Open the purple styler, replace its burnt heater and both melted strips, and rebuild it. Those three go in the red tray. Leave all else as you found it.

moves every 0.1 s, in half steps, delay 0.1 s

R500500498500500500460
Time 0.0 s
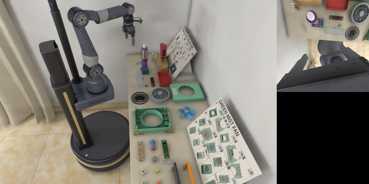C543 R482674568501600500543499410110e414606517

R516500508500500500460
R540500522500500500460
R560500534500500500460
R570502541500500502460
R576506543500500502460
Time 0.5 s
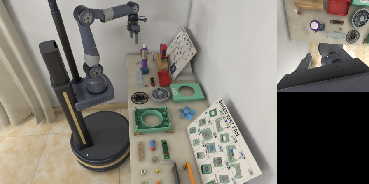C543 R491674573501600500543499410079e421606522

R576510543502500500463
R564516537
R546522526
R528518514
R510506504500500500500
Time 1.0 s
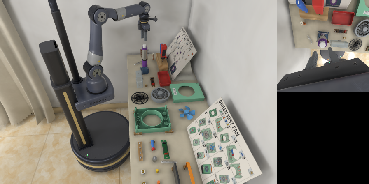C543 R508678583500600500543500410037e438610534

hold
hold
hold
R500500498
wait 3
R498520496
R498542496
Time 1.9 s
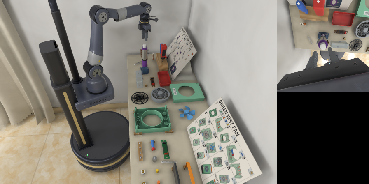C543 R509678584500600500543500410037e440611535

R500552498
R500552498
R500544498
R500534498
R500518498
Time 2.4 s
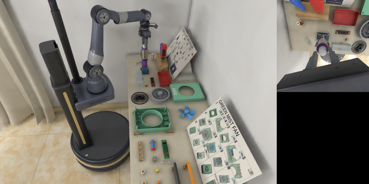C543 R509691583499600500543500410037e442611537

R498506498
hold
hold
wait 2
R500498498500500500477
hold
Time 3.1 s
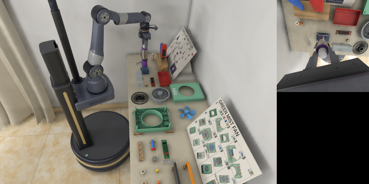C543 R509694583500600500543500410037e442612537

hold
hold
hold
hold
R500500496500478500500
R500500496500438500500
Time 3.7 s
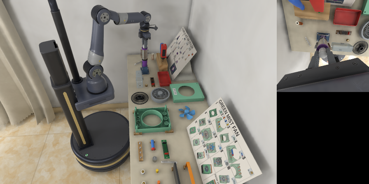C543 R509694584500600500543500410026e442612537

R500500496502410500500
R500500496502400500500
R500500496502398500500
R500500496502398500500
R500500496502398500500
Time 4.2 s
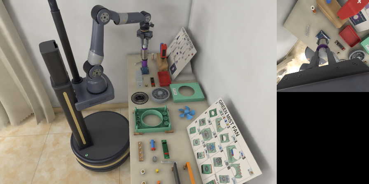C543 R509694584500600500594500466026e442612537

R500500496502402500500
R500500496502402500500
R500500496502400500500
R500500496502400500500
R500500496502398500500
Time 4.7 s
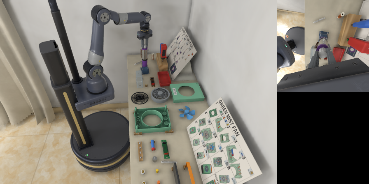C543 R509694584500600500583500556026e442612537

R500500496502400500500
R500500496502402500500
R500500496502402500500
R500500496504402500500
R500500496504424500500
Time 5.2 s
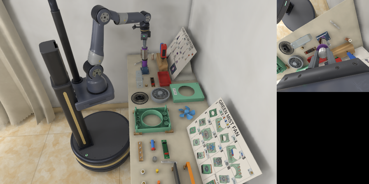C543 R509694584500600499502501600026e442612537

R500500496502464500500
R500500496502488500500
hold
hold
R500498498500500500500
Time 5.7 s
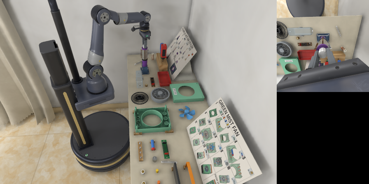C543 R509694584500600499467501594026e442612537

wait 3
R500498498500500500510
R500498498500500500509
hold
hold
R498500498502518500500
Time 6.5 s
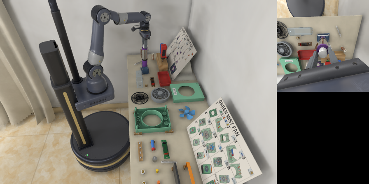C543 R509694583500600499467501594035e442612537

R500500498502558500500
R500500496500592500500
R500500496498604502500
R500498498500604500500
R500498500500608500500
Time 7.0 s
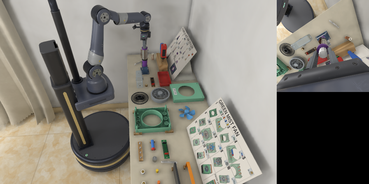C543 R509694583500600500526500597035e442612537

R498498498498608500500
R500500498498604500500
R500500498500606500500
R498500498500606500500
R498498498498608500500
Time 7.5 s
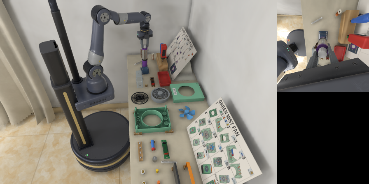C543 R509694583500600500596500529035e442612537

R500498500498606502500
R500500500500606500500
R500500498500608500500
R498498498500606500500
R500498498500608500500
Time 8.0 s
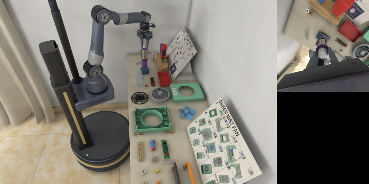C543 R509694583500600500575500434035e442612537

R500498498500606500500
R500500498498604500500
R498500498498606500500
R498500498500608500500
R500498498500604500500
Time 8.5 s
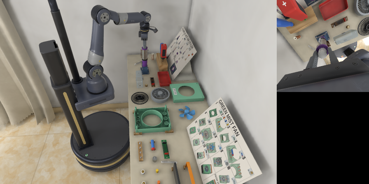C543 R509694583500600499482499402035e442612537

R500498498500606500500
R500498500500606500500
R500498498500608500500
R500500498500606500500
R498500498498606500500
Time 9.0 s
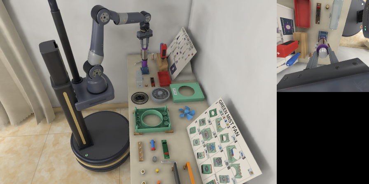C543 R509694583500600500407500462035e442612537

R498500498498606500500
R500498500500606500500
R500498498500590500500
R500498498500548500500
R500500498500512500500
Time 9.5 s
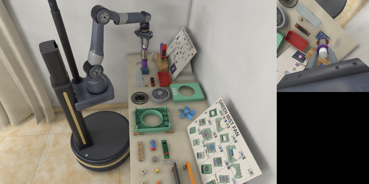C543 R509694583500600500417500556035e442612537

hold
hold
R498498498500500500483
hold
hold
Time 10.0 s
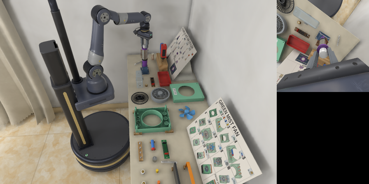C543 R509694583500600500420500560030e442612537

hold
R502500498500482500500
R502500498500440500500
R502500498502408500500
R502500498502394500500
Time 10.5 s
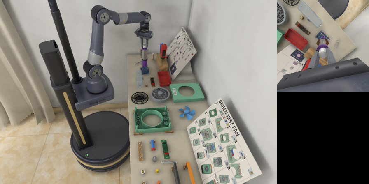C543 R509694583500600500406500534027e442612537

R500500498502394500500
R500498498502392500500
R500498498502394500500
R500498498502394500500
R500498498502394500500
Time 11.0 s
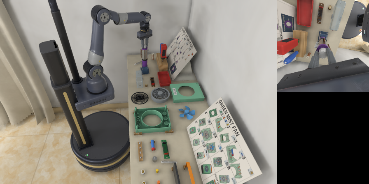C543 R509694583500600499422500438027e442612537

R500498498502394500500
R500498498502394500500
R498498496502392500500
R498498496502394500500
R498498496502396500500
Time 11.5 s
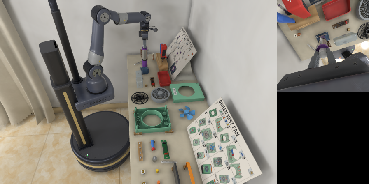C543 R509694584500600500511500401027e442612537

R498498496502392500500
R498498496502394502500
R498498496502394502500
R500498494502392500500
R500498494502394500500
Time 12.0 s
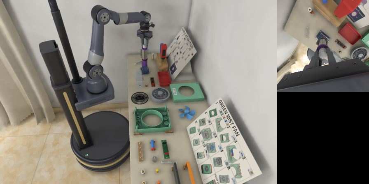C543 R509694584500600500591500458027e442612537

R500498494502394502500
R500498494502394502500
R500498494500396500500
R500498494500394500500
R502498494500392500500
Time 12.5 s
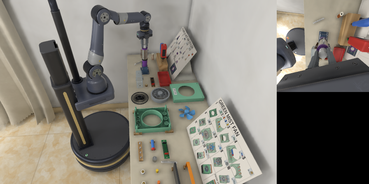C543 R508694584500600500584500554027e442612537

R502498494502392500500
R502498494502396500500
R502498496502394498500
R502498496502396498500
R502498496502410498500
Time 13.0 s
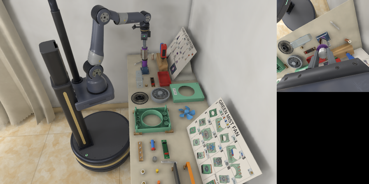C543 R508694584499600499498501600027e442612537

R502498496502452498500
hold
R502498496502498500500
hold
hold
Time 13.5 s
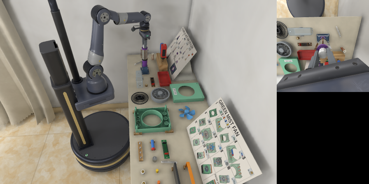C543 R508694584500600499466500594027e442612537

R500498498500500500500
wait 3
R500498498500500500510
R500498498500500500508
hold
hold
R500500498500512500500
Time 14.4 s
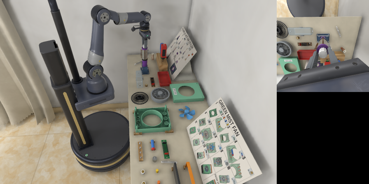C543 R509693583500600499466501594035e442612537

R500500498500552500500
R502500498500590500500
R500498498500604500500
R500498498500604500500
R500498498498606500500
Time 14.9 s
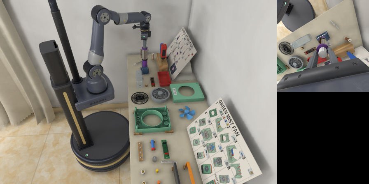C543 R509693583500600500522500598035e442612537

R500500498498608500500
R498500498500606500500
R498498498500606500500
R500498498498606500500
R500500498498604500500
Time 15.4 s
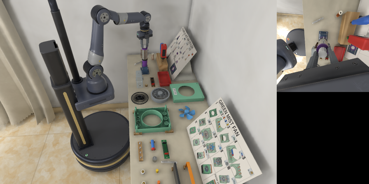C543 R509693583500600500595500532035e442611537

R500500498500606500500
R498498500500606500500
R498498500500606502500
R500498498500606502500
R500500496498604500500
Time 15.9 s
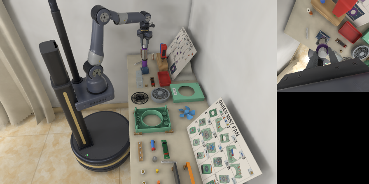C543 R509693584500600500577500437035e442611537

R500500498498606500500
R500498500500608500500
R500498498500606500500
R498500498500606500500
R498500498500606500500
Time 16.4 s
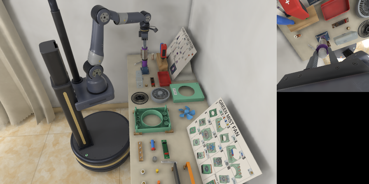C543 R509693583500600500488500401035e442612537

R500498498498606500500
R500498498498604500500
R500500500500606500500
R500500500500606500500
R500498498500608500500
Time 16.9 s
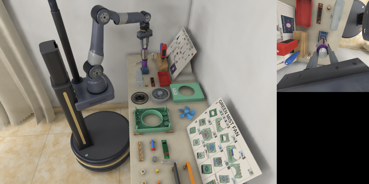C543 R509693583500600500409500457035e442612537

R498498498500606500500
R498498498500608500500
R500500498498596500500
R500500498498554500500
R500500498500518500500
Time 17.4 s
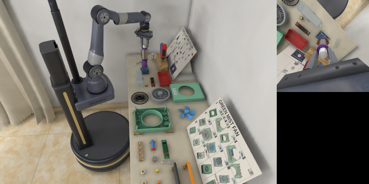C543 R509693583500600500415500552035e442612537

hold
R498498498
R498498500500500500483
hold
hold
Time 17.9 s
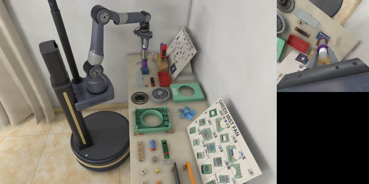C543 R509693583500600500419500559030e442611537

hold
R502500498500490500500
R502500498502450500500
R502498498502412500500
R502498498502396500500
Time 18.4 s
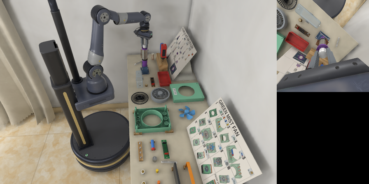C543 R509693583500600500411500545027e442612537

R500498498502392500500
R500498498502392500500
R500498498502394500500
R500498498502392500500
R500498498502394500500
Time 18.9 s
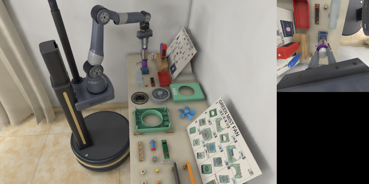C543 R509693583500600499414500449027e442612537

R500498498502392500500
R500498498502394500500
R498498496502394500500
R498498496502396500500
R498498496502392502500
